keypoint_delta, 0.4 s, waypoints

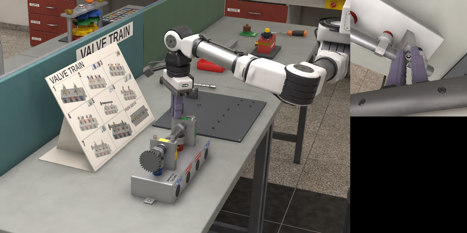R 24 657 1566, 0 100 1, -37 -1 93, 9. Base. Camera 1671, 1 39 92, 100 -3 0

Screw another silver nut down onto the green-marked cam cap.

R501499501482500508515500493 B500500500
